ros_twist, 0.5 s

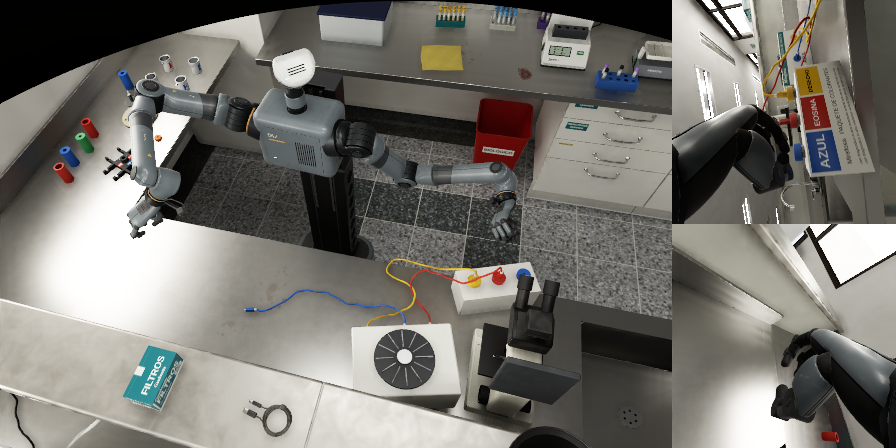R 554 -334 295, -10 -28 -96, 84 -54 7, 15, tips 17 24 108, 26 68 109, 6 44 75, -13 40 67. L 155 783 153, 58 69 -43, -81 51 -27, 0, tips 18 -37 108, 24 -51 109, 6 -44 75, -13 -40 67. Base. Camera 1135 611 1520, -52 -25 -82, -34 94 -7

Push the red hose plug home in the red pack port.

right_twist: {linear: {x: 0.000, y: 0.000, z: 0.000}, angular: {x: 0.00, y: 0.00, z: 0.00}}
right_gripper: {position: 0.015}
right_thumb: {thumb_x: 0.000, thumb_y: 0.000, thumb_z: 0.000}
right_index: {index_x: 0.000, index_y: 0.000, index_z: 0.000}
right_middle: {middle_x: 0.000, middle_y: 0.000, middle_z: 0.000}
right_ring: {ring_x: 0.000, ring_y: 0.000, ring_z: 0.000}
left_twist: {linear: {x: 0.022, y: 0.087, z: -0.163}, angular: {x: -0.01, y: -0.44, z: 0.40}}
left_gripper: {position: 0.000}
left_thumb: {thumb_x: 0.000, thumb_y: -0.004, thumb_z: -0.003}
left_index: {index_x: -0.001, index_y: 0.003, index_z: -0.001}
left_middle: {middle_x: 0.000, middle_y: 0.001, middle_z: -0.005}
left_ring: {ring_x: 0.000, ring_y: 0.000, ring_z: -0.005}
cmd_vel: {linear: {x: 0.000, y: 0.000}, angular: {z: 0.000}}
